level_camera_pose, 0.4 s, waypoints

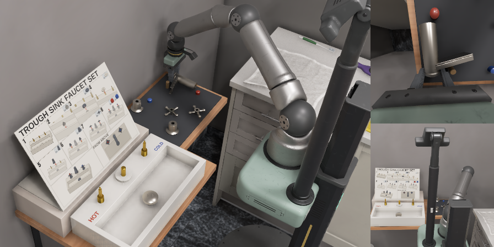R 46 1346 1699, 1 100 0, -47 1 -88, 39. Camera 1382, 5 69 72, 100 -7 0
R511836675501600500453501412039

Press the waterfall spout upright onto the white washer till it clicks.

R511814675501600500453500412036
